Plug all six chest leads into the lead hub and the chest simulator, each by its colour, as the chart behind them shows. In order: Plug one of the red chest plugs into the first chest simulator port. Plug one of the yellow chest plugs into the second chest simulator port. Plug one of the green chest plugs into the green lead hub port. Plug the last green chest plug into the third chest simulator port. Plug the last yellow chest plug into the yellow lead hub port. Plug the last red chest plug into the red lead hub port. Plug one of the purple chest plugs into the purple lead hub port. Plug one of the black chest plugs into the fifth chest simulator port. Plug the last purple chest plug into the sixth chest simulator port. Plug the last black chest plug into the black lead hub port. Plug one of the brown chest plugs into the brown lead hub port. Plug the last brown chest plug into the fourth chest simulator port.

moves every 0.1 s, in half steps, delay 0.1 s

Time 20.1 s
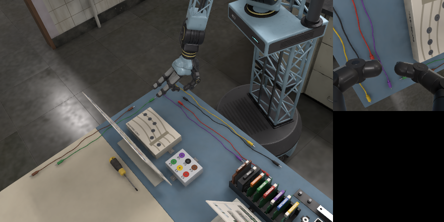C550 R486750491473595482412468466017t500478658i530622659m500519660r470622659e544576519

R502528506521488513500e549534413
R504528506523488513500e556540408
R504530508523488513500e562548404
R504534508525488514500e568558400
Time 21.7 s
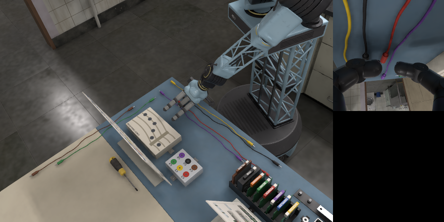C550 R487778497447581523439481423017t500478658i530622659m500519660r470622659e589628458

hold
R496514502504500496500
R492528503510502493500
R490532503508502494500
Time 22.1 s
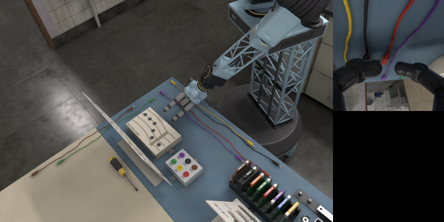C550 R487780498448582524438484423017t500478658i530622659m500519660r470622659e587628458

R496524500504500496500
R500512502
R498506502
R492502506
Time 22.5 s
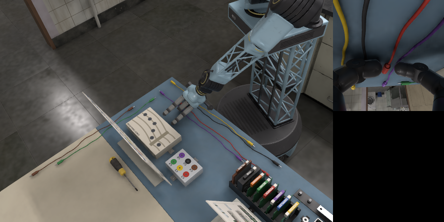C550 R486784498450582527437488423017t500478658i530622659m500519660r470622659e582631457

R487500511
R485500513
R485502513
R491504509
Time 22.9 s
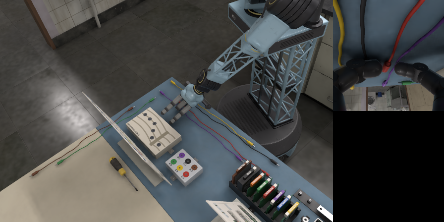C550 R483784500450582527437488423017t500479658i530622659m500519660r470622659e579632457

R494506504
R498504500t500500501
Rt500500501
hold
